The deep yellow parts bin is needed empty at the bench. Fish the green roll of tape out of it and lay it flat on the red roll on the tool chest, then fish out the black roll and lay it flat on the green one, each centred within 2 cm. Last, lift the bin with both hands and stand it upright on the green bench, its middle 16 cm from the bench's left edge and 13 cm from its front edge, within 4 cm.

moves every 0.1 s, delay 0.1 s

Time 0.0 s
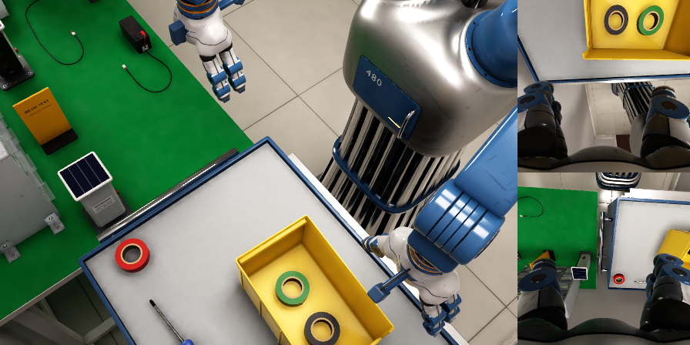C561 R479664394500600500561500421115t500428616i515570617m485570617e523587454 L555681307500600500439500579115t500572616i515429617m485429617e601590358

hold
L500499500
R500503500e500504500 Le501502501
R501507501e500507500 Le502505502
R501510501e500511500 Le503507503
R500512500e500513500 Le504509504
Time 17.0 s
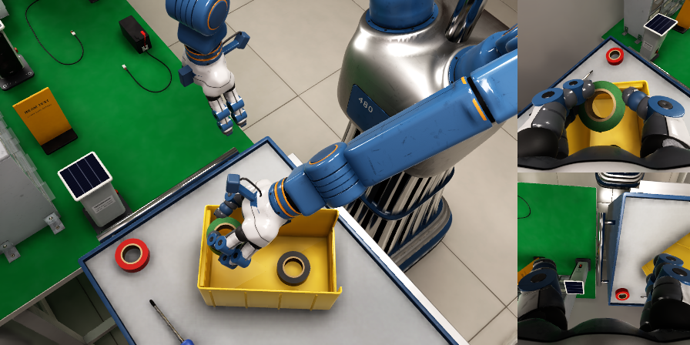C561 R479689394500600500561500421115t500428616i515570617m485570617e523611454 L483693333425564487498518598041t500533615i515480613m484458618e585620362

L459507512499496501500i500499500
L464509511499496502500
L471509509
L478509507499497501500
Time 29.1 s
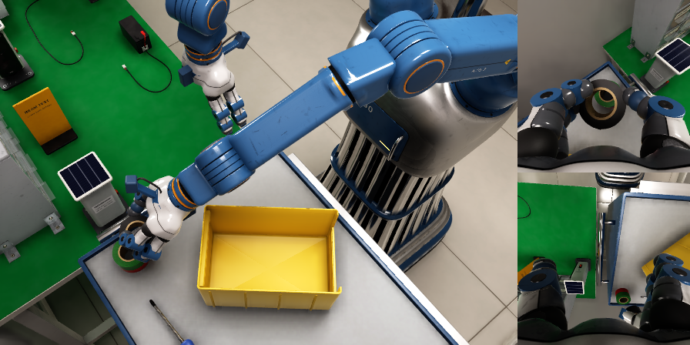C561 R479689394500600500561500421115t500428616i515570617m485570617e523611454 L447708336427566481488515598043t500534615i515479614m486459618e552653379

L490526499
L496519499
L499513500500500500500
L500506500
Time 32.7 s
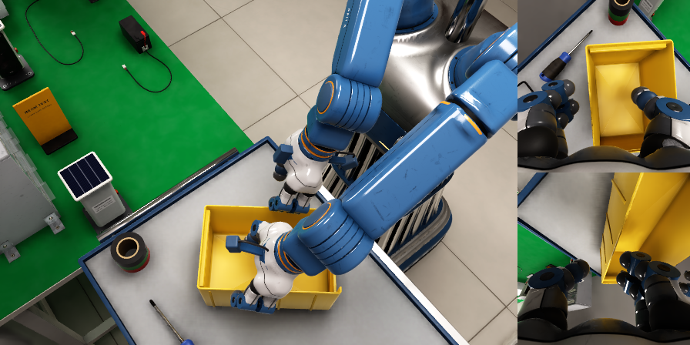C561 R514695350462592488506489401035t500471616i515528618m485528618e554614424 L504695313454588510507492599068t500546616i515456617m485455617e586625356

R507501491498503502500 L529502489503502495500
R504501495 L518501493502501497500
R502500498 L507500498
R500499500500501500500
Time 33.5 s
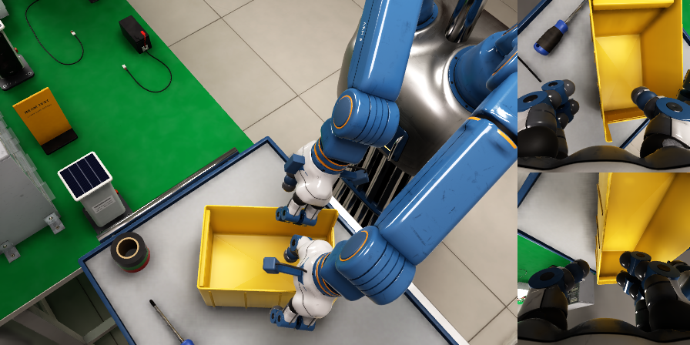C561 R516695347459591488502488401035t500471616i515528618m485528618e557616422 L515695310460590515509487599068t500546616i515456617m485455617e589625354

R496521501t500509500i500490500m500490500 L495521500500501500500t500490500i500510500m500510500
R495526500t500502499i500498499m500498499 L494525499t500488500i500512500m500512500
R495525499t500508496i500492497m500492497 L494524499500501500500t500488500i500512500m500512500
R497520500t500503500i500496500m500496500 L496519500t500488500i500513500m500512500
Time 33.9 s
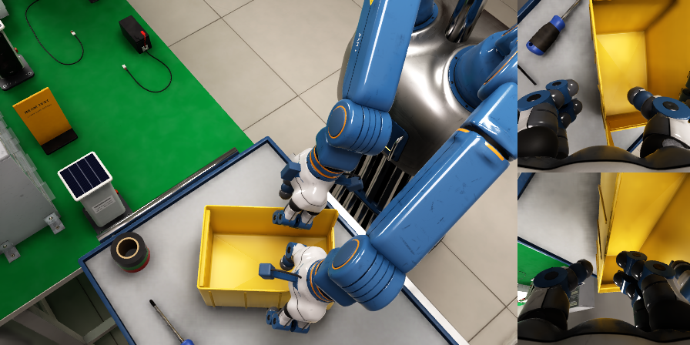C561 R514704347459591488502488401025t500476616i515523617m485523617e556620419 L513704309460590516510487599051t500537616i515464618m485463618e586630352

R498514501499501500500 L497514501t500488500i500513500m500512500
R499507501t500501502i500497501m500497501 L499507500t500488500i500513500m500512500
Ri500499500m500499500 L500502500t500492500i500505499m500508500
Rt500507497i500493497m500493497 Lt500495498i500506498m500505498
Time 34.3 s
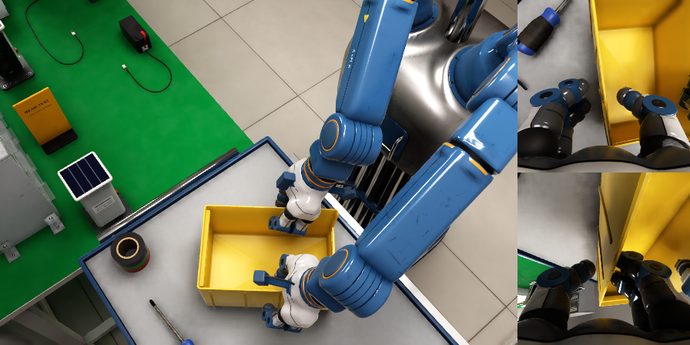C561 R513709347459590488501487401018t500479616i515519618m485519618e555621417 L511710309460590516510487599026t500525616i515477618m485475618e585633351

Rt500502500i500498500m500498500 Lt500498500i500503499m500503499
Rt500504498i500497498m500497498 Lt500498499i500502499m500502499
Rt500507496i500494497m500494497 Lt500492496i500506497m500507497
Rt500499501i500501501m500501501 L500499500t500499501i500501501m500501501
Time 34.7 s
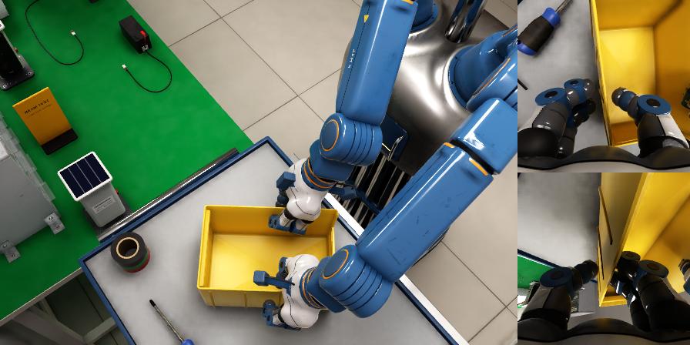C561 R513709347459590488501487401010t500483614i515515616m485515616e555621417 L511709309460590516510487599017t500520615i515481616m485480616e585633351

Lt500499500i500501500m500501500
Lt500495498i500505498m500504498
Lt500501501i500499501m500500501
Lt500496498i500504498m500504498
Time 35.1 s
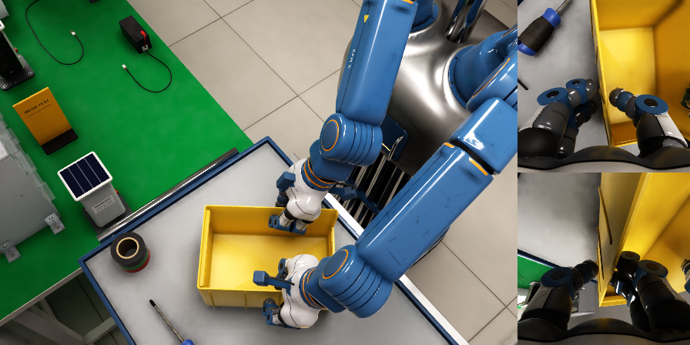C561 R513709347459590488501487401013t500481616i515517617m485517617e555621417 L511709309460590516510487599011t500517614i515484616m485483616e584633351

Lt500503502i500499502m500498502
Rt500504500i500495501m500495501 Lt500498502i500502501m500503501
Ri500494501m500494501 Lt500499502i500502502
Rt500505500i500493502m500493502 Lt500497501i500504501m500504501
Rt500505500i500492500m500492500 Lt500495500i500506503m500506502
Rt500505500i500493500m500493500 Lt500495500i500507502m500506503
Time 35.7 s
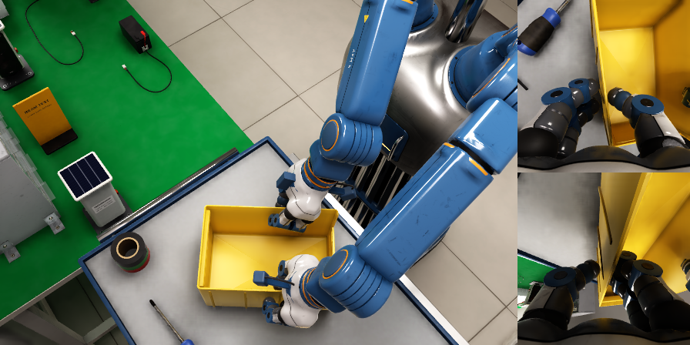C561 R513709347459590488501487401006t500485616i515513620m485513620e555621417 L511709309460590516510487599008t500515616i515485618m485485618e584633351

Rt500505500i500494499m500494499 Lt500495500i500508500m500508501
Rt500504500i500499500m500499500 Lt500501500
Rt500506495i500493496m500493496 Lt500496497i500506497m500506496
Rt500513490i500486492m500486492 Lt500488492i500512494m500511494
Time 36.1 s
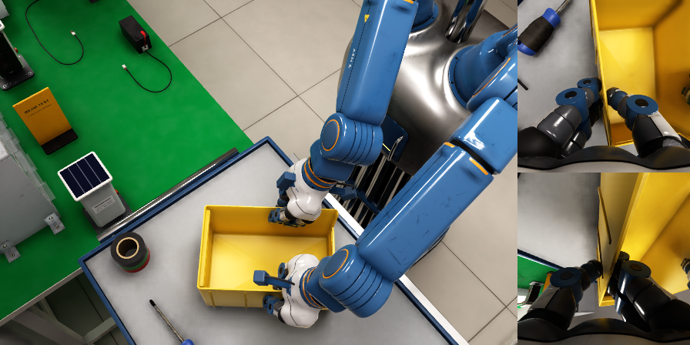C561 R513709346459590487501487401000t500488617i515510620m485510621e556621417 L511709309460590516510487599001t500513617i515489621m485490621e585633351

Rt500517485i500483488m500482488 Lt500481486i500516490m500514490
R500493501t500518485i500485489m500485489 L500491500t500481485i500517489m500514490
R500479501i500486490 L500477500t500482486
R499466504t500516487 L499464503m500514491
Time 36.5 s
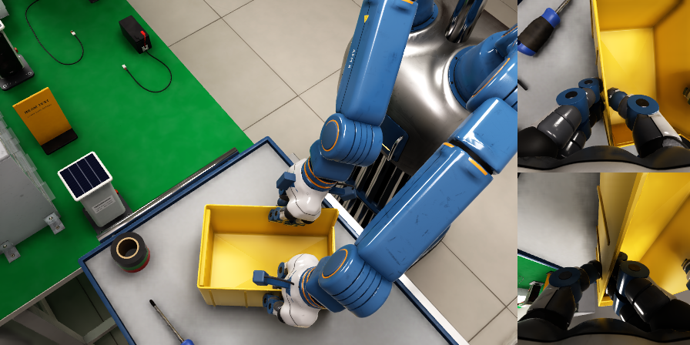C561 R513707346459591488501487401000t500489615i515508619m485508620e555620419 L511707309460590516510487599000t500511615i515491620m485492619e585631352

R497459509t500515488m500484489 L498458508
R491462519501499501500 L494460518500499500500
R483471531501496501500 L489469530500497500500
R477482541500494500500 L485480540501495500500
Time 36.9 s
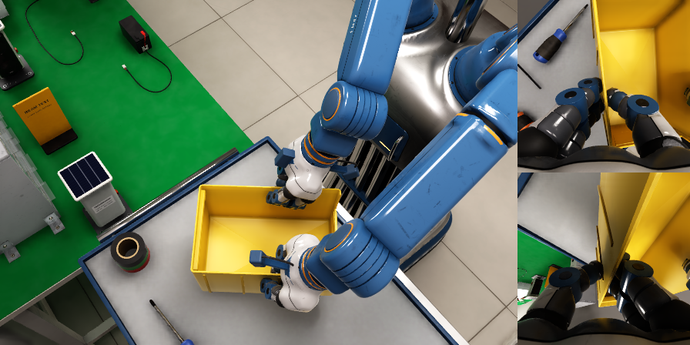C561 R510691352459590487503487401000t500490614i515509619m485509619e553610429 L509691315460590515509488599000t500511615i515491620m485491619e586622359

R473490547500492500500 L484489546501492500500
R472496548501491500500 L484495548500491500500
R471499548501491500500 L485498548500491500500
R471500547500491500500t500514489i500483489 L485499548501491500500
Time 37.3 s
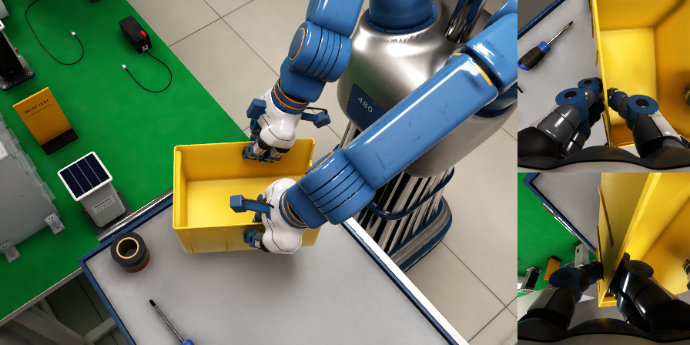C561 R498688372461590482515487402000t500490614i515509619m485509619e545602447 L501687335458590510497488599000t500511615i515491620m485491619e586613370

R471500548500491500500 L484499549501491500500
R471500548501490501500 L483499550500491500500
R472500547501490501500 L484499549500491500500
R472500546500491500500 L484499549500491500500
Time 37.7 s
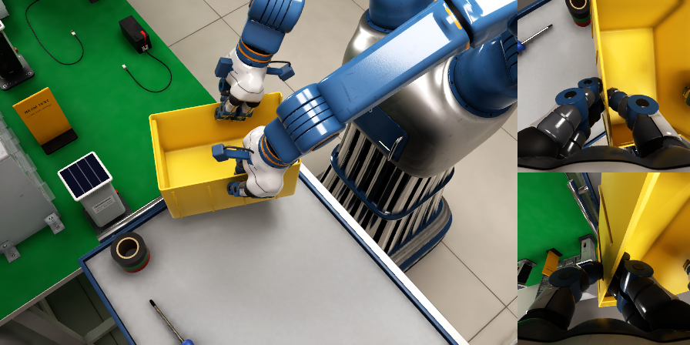C561 R485688393464590476530487405000t500490614i515509619m485509619e539599464 L494688356458590504482487598000t500511615i515491620m485491619e582608384

R471500546500491500500 L484500550500491500500
R471500547500491500500 L483500551501491500500
R471500546500491500500 L483499550501491500500
R471501545501490501500 L483500550500491500500
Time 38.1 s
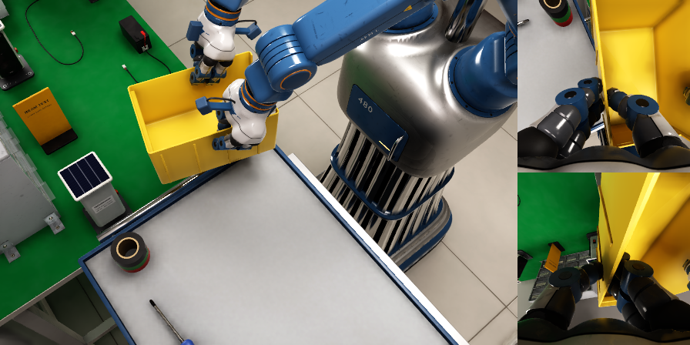C561 R472688413468590471542486410000t500490614i515509619m485509619e534600479 L486688378458591498468487594000t500511615i515491620m485491619e577607400

R471501545501490501500 L483501550500490500500
R472505545500490500500 L483504551500490500500
R472509544500490501500 L483508550500491501500
R473517541500490501500 L484516548501491501500
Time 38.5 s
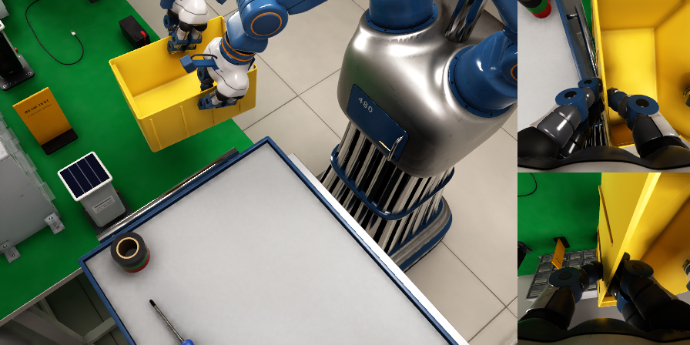C561 R459690433473590467555487418000t500490614i515509619m485509619e529603489 L478690400459591491454488588000t500511615i515491620m485491619e570612419

R475525537501491501500 L486524544501491500500
R479533532501493501500 L488532537500493500500
R484539526500496501500 L489538529
R489543521e477521504 L491543522
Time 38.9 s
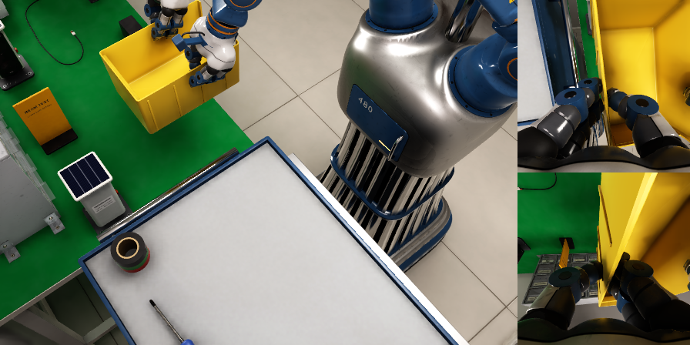C561 R449703448477590464565487425000t500490614i515509619m485509619e519611493 L471702418460591486444488582000t500511615i515491620m485491619e563624433

R493546515 L494546515
R496549510 L496548509i500518489m500513492
R498550506 L498549506
R499550503 L499549503
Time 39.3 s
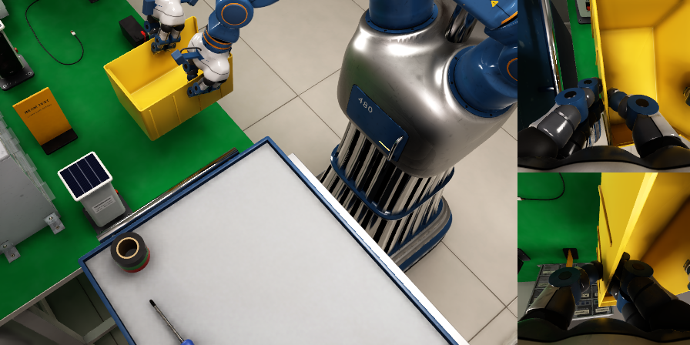C561 R446724454477590464565487425000t500490614i515509619m485509619e509622495 L468723425460591486444488582000t500511615i515491620m485491619e556637437

R500549501 L500549500
R501547500 L501547500
R501544500 L502544500
R501538500 L501537500
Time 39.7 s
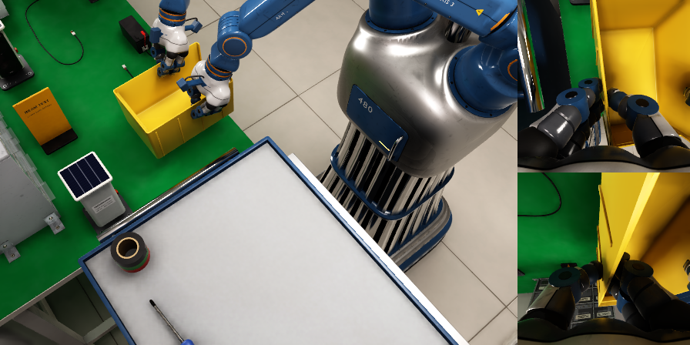C561 R445745454477590464565487425000t500490614i515509619m485509619e499637496 L468745425460591486444488582000t500511615i515491620m485491619e550650437

R501531500 L501530500
R501523500 L501523500
R500516500 L501516500
R501510500 L501509500
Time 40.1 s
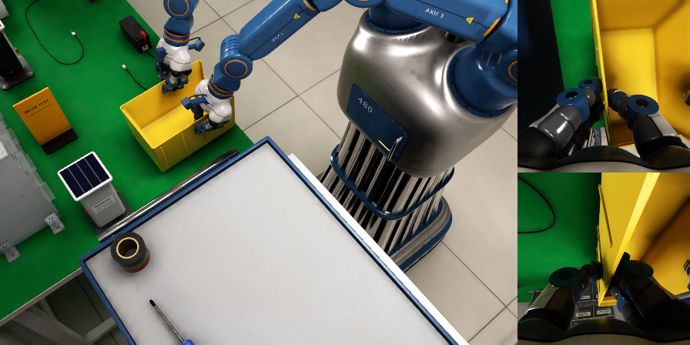C561 R446758454477590464565487425000t500490614i515509619m485509619e495646497 L468758425460591486444488582000t500511615i515491620m485491619e548659437

Rt500514490i500483488m500483489
hold
hold
R500500500
hold
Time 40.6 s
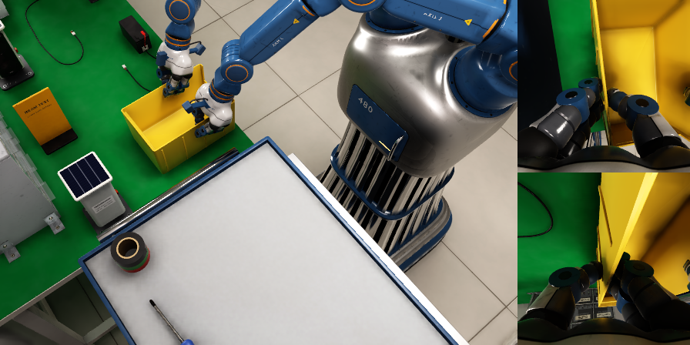C561 R446760454476590464565487425000t500490614i515509619m485509619e495647497 L468760425460591486444488582000t500511615i515491620m485491619e548659437

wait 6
Rt500513491i500483489 Lt500483487i500516490m500512493
Rt500506496i500492495m500492495 L500501500t500491495i500509496m500506497
Rt500499500i500500499m500500499 Lt500501500i500500499m500500499
R500500500i500503498m500504499 Li500498498m500497498
Rt500498500i500505499m500503497 Lt500502499i500498496m500495499
Rt500498500i500503498m500504499 Lt500502499i500498496m500496498
Rt500497500i500505500m500504498 Lt500503500i500493499m500496499
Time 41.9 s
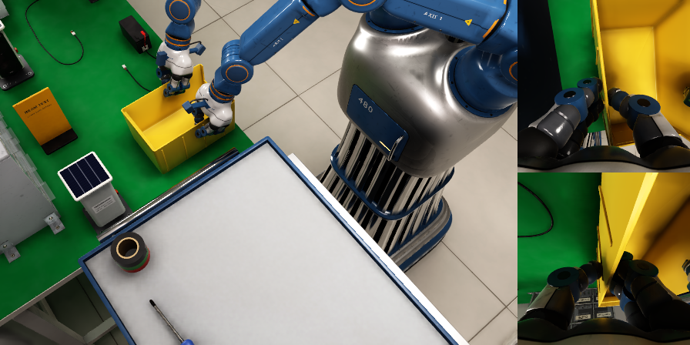C561 R446760454476590464565488425002t500488615i515512618m485511618e495647497 L468760425460591487444487582002t500514615i515489619m485489618e548660437

Rt500489501i500510500m500511500 L501499501t500510500i500490498m500490500
Rt500483501i500514501m500515501 Lt500515500i500484500m500486500
Rt500483501i500514500m500515500 Lt500516500i500483500m500484500
Ri500512499m500512500 Li500487500
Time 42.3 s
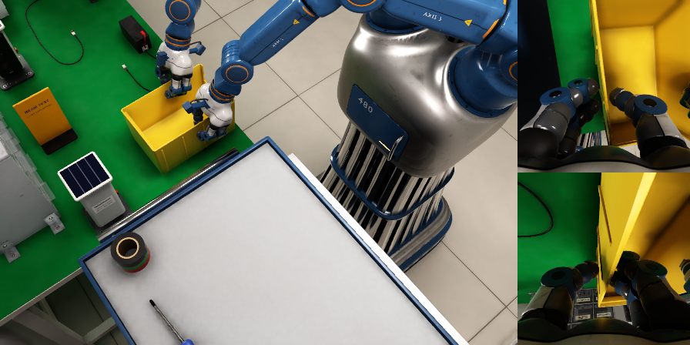C561 R446760454476590464565488425021t500477616i515521618m485521617e495647497 L468760425460591487444487582021t500523615i515480617m485480617e548659437

Ri500508499 Li500492500
Ri500505500 Li500496500
hold
hold
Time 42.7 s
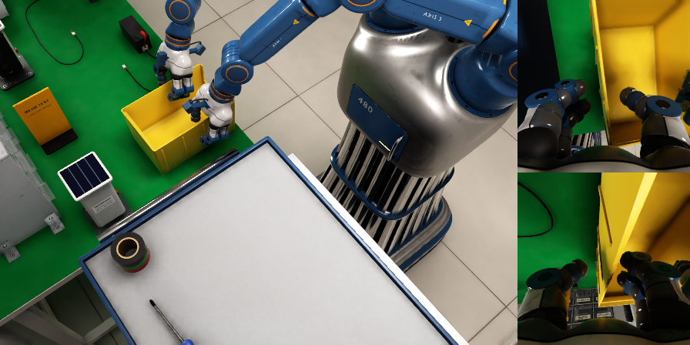C561 R446760454476590464565488425039t500468616i515530617m485530617e495647497 L468760425460591487444487582039t500532615i515470617m485471617e548659437

R501492502 L502492501
R503481504 L504481502
R506470507 L506470505
R507463511 L509463507
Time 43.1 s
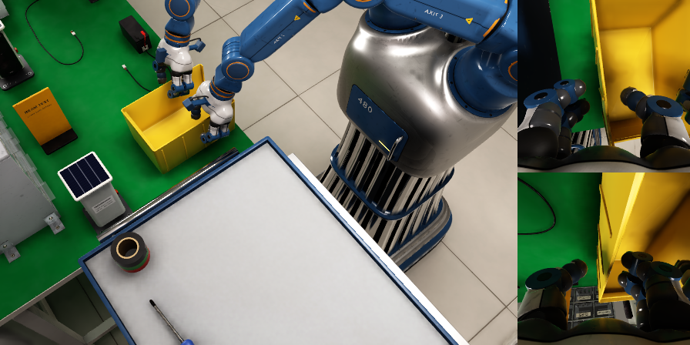C561 R446754455476590464565488425040t500468616i515530617m485530617e498640498 L469755425460591487444487582040t500532615i515470617m485470617e550652438

R506461515500499499500 L511461508
R505464517 L512463509
R505470516 L511469509
R504475515 L509474507500499500500
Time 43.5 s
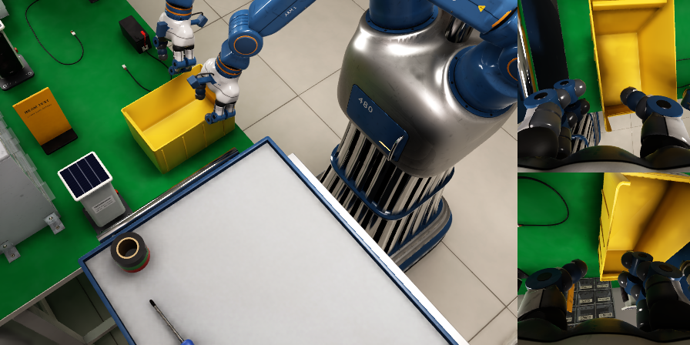C561 R449738462477590464565487425040t500468616i515530617m485530617e506628503 L474738429459590487445487582040t500532615i515469617m485470617e557639441

R502483509 L506483505
R501493504 L503493502
hold
hold
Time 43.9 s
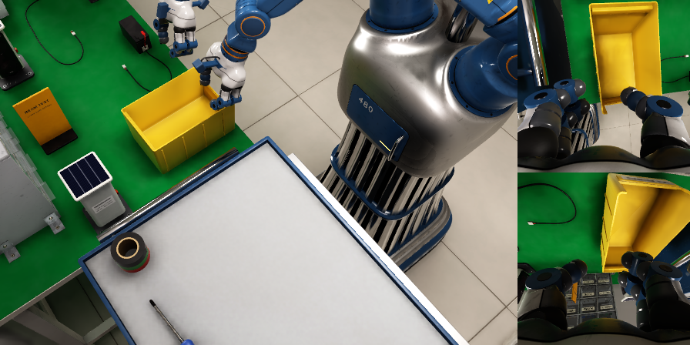C561 R450733466477590464565487425040t500468616i515530617m485530617e509625505 L476732431460590487444487582040t500532615i515469617m485470617e559635443

R500500500
hold
hold
hold
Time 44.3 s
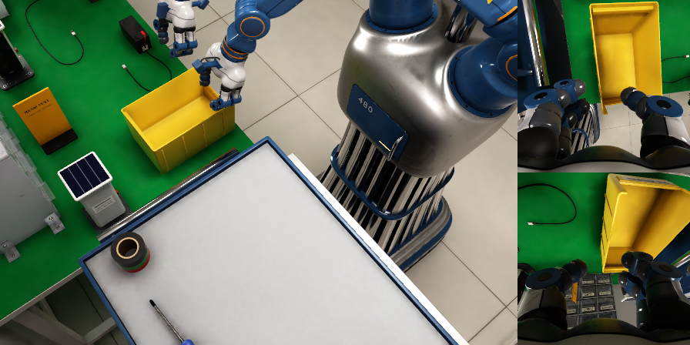C561 R450733466477590464565487426040t500468616i515530617m485530617e509625505 L476732431460590487444487582040t500532615i515469617m485470617e559635443

hold
hold
hold
hold
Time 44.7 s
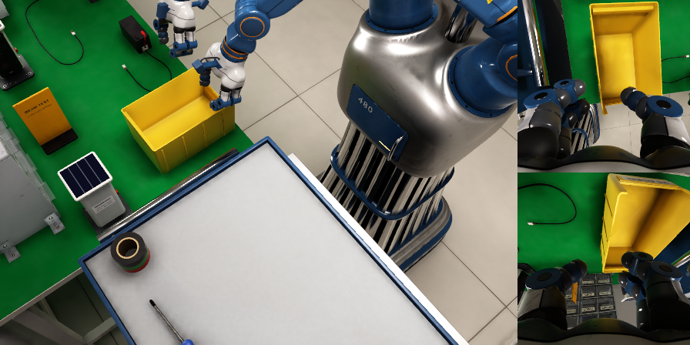C561 R450733466477590464565487425040t500468616i515530617m485530617e509625505 L476733431460590487444487582040t500532615i515469617m485470617e559636443

hold
hold
hold
hold
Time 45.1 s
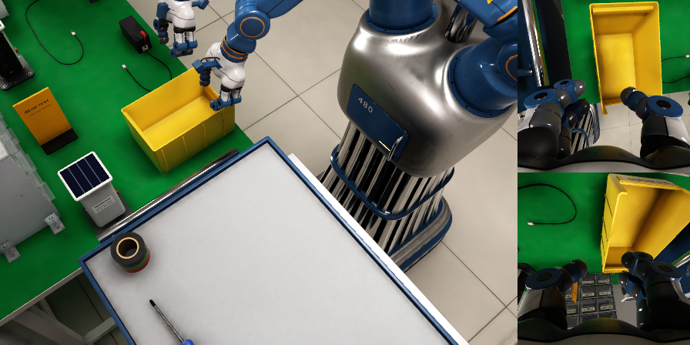C561 R450733466477590464565487425040t500468616i515530617m485530617e509625505 L476733431460590487444487582040t500532615i515469617m485470617e559636443

done
